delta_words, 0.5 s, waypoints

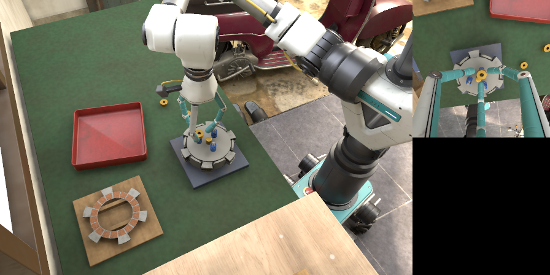R -8 675 512, 0 100 0, 23 0 97, 33, tips 0 -23 199, 20 11 199, -20 11 199. Camera 787, 1 81 59, 100 -2 0

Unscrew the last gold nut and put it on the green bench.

R down 1 away 1 tipaway 1 cw 76 close 1t500501500i500500500m501499500
